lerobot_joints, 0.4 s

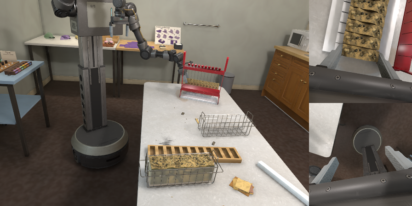R joints 129 -8 -98 120 -57 26 -137, 313 46 494, 0 0 -100, 0 -100 0, 110. L joints 7 21 34 81 -33 -67 35, 484 613 122, 38 27 -88, 58 -82 0, 77. Torso joints 896. Base. Camera 1686 -705 750, -70 56 -44, 60 80 7
{"right_j1.pos": 129.2, "right_j2.pos": -8.0, "right_j3.pos": -98.5, "right_j4.pos": 120.3, "right_j5.pos": -57.0, "right_j6.pos": 26.0, "right_j7.pos": -136.9, "right_grip.pos": 100, "left_j1.pos": 7.5, "left_j2.pos": 20.9, "left_j3.pos": 33.9, "left_j4.pos": 80.8, "left_j5.pos": -32.9, "left_j6.pos": -67.2, "left_j7.pos": 34.9, "left_grip.pos": 70, "t1.pos": 896.1, "forward.pos": 0.0, "left.pos": 0.0, "turn_left.pos": 0.0}

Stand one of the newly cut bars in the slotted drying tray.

{"right_j1.pos": 129.2, "right_j2.pos": -7.9, "right_j3.pos": -98.5, "right_j4.pos": 120.4, "right_j5.pos": -57.0, "right_j6.pos": 26.0, "right_j7.pos": -136.9, "right_grip.pos": 100, "left_j1.pos": 13.7, "left_j2.pos": 11.2, "left_j3.pos": 49.4, "left_j4.pos": 97.3, "left_j5.pos": -48.7, "left_j6.pos": -86.1, "left_j7.pos": 35.6, "left_grip.pos": 60, "t1.pos": 896.1, "forward.pos": 0.0, "left.pos": 0.0, "turn_left.pos": 0.0}
